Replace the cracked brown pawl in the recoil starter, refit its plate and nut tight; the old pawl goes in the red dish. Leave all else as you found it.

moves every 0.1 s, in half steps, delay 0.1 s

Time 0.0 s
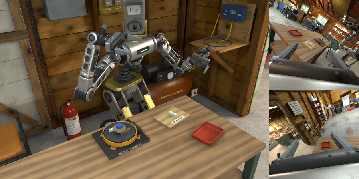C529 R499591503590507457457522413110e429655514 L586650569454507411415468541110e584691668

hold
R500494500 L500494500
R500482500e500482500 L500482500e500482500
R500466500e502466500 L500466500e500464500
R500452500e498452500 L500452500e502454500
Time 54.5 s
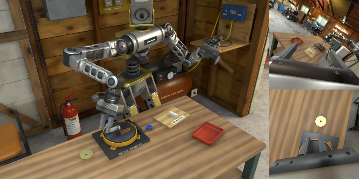C529 R466666449471589465423500563025e423612511 L597631559454507411415468541110e595672657

R567490542502536500500
R554492533502528500500e558576472
R544492527500522500500e548532477
R541494525500518500500e537498478
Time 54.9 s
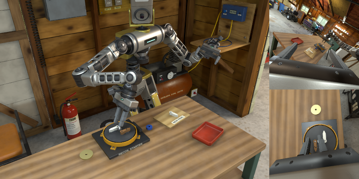C529 R478663457464589472439500579025e435629504 L597631559454507411415468541110e595672657

R535502520502516500500e527484482
R525508516502514500500e519484487
R515510511500508500500
hold
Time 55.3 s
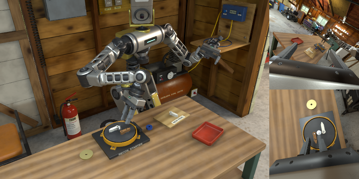C529 R484664460462589476447500585025e440626501 L597631559454507411415468541110e595672657

hold
hold
R500514500
R500530500
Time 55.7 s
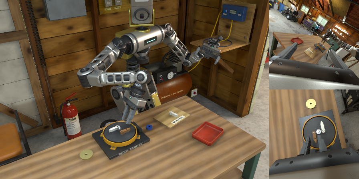C529 R484666460462589476447500585025e440627501 L597631559454507411415468541110e595672657

R500542498
R500544498
R500538500
R500528500
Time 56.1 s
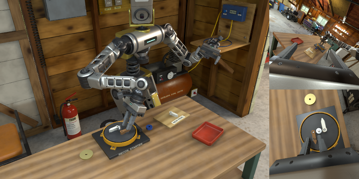C529 R484674460462589476447500585025e439629502 L597631559454507411415468541110e595672657

R500514500
hold
hold
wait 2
R500500500500500500483
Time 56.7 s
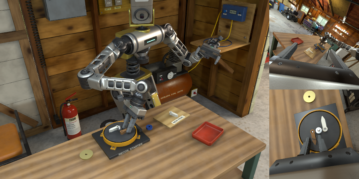C529 R484676460462589476447500585025e439629502 L597631559454507411415468541110e595672657

hold
hold
hold
R500490500500500500496
R500472500
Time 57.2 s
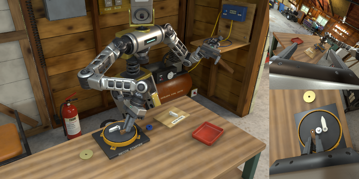C529 R484676460462589476447500585011e439629502 L597631559454507411415468541110e595672657

R504450500500498500500
R508430501500496500500
R524434500500488500500e515478489
R542460499500476500500e527484486
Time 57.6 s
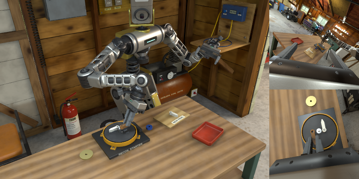C529 R486664460463589475444500583011e441626500 L597631559454507411415468541110e595672657

R558486500500468500500e529500488
R564502500500464500500
R566506500500462500500
R568506500500462500500
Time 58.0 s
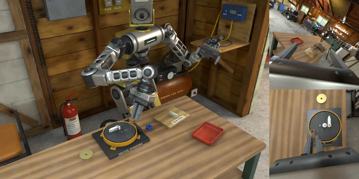C529 R498661460469589467426500568011e448627498 L597631559454507411415468541110e595672657

R568508500500464500500
R566508500500464500500
R566508500500464500500
R568506502500462498500
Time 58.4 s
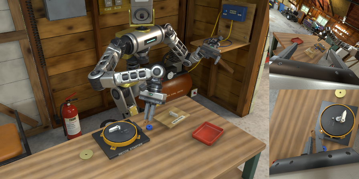C529 R513663460479589460411500545011e456629496 L597631559454507411415468541110e595672657

R568506502500462498500
R566506502500464500500
R568508502500464500500
R568508502500464500500
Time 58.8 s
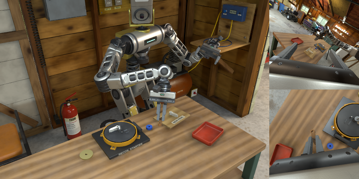C529 R527664460491589456402499519011e463631495 L597631559454507411415468541110e595672657

R568506502500462500500
R568506504500462498500
R568506504500464498500
R566506504500464500500
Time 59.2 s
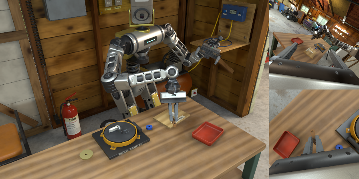C529 R542666461504590456400500491011e471632495 L597631559454507411415468541110e595672657

R566508504500464500500
R566508504500464500500
R568506504498464498500
R568506504498462498500
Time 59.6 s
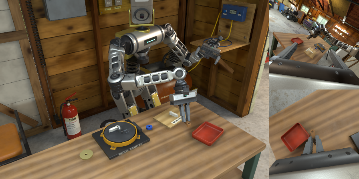C529 R557668461515590458407500464011e479632495 L597631559454507411415468541110e595672657

R566506506500462500500
R566506506500464500500
R566510506500464500500
R562516504500466500500
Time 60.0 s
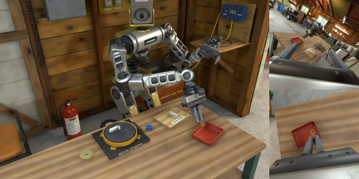C529 R571669462527589464420500440011e488632496 L597631559454507411415468541110e595672657

R546526503500474498500
R522536501
R506532500500496500500
R500514500
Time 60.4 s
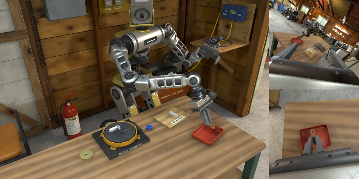C529 R579675463532589469430500429011e492634498 L597631559454507411415468541110e595672657

hold
hold
hold
R500514500
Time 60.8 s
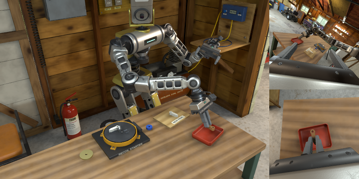C529 R579676463532589469430500428011e492634498 L597631559454507411415468541110e595672657

R500528500
R500540500
R500542500
R500534502
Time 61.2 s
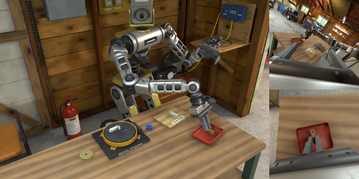C529 R579684463532590469430500428011e492637499 L597631559454507411415468541110e595672657

R500522500
R500510500
R500504500
hold
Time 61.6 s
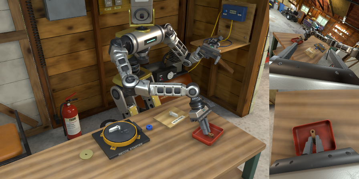C529 R579687463532589469430500428011e492639499 L597631559454507411415468541110e595672657

hold
R500500500500500500517
hold
hold
hold
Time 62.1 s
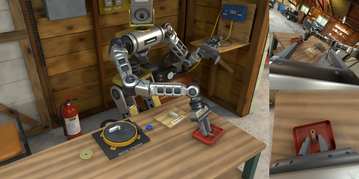C529 R579687463532589469430500428028e492639499 L597631559454507411415468541110e595672657

R500490500
R500476500
R496456504
R489440513502500502500
R474446530507500508526
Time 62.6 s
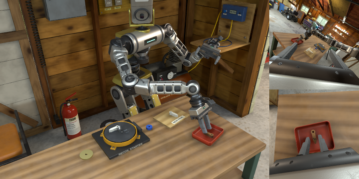C529 R578680464532589469430500428028e491635498 L597631559454507411415468541110e595672657

R452470555515500515500
R437488572519498519500
R429498578521498521500
R429500580521498523500
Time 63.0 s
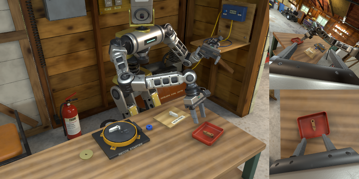C529 R568674476522595479431500428054e484634496 L597631559454507411415468541110e595672657

R429502582521498523500
R431500580521498521500
R433500576521498521500
R446506561517500517500
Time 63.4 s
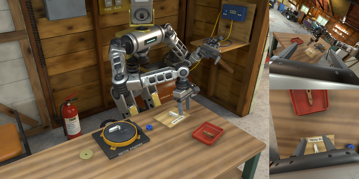C529 R553673493507600493432500427054e478634495 L597631559454507411415468541110e595672657

R468516538511500511500
R485518519506500506500
hold
hold
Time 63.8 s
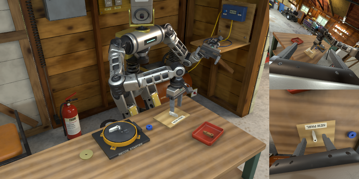C529 R547676500500600500432500427054e477635496 L597631559454507411415468541110e595672657

hold
R498512502500500500476
R498526504
R498538504
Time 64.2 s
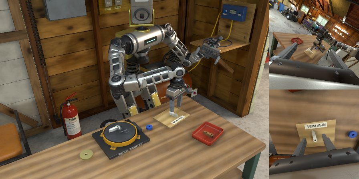C529 R547678501500600500432500427037e476636496 L597631559454507411415468541110e595672657

R498542504
R498536502
R500524500
R500512500
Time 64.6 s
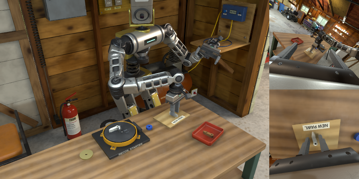C529 R546685501500600500432500427030e475639497 L597631559454507411415468541110e595672657

hold
hold
hold
R500500500500500500477
hold
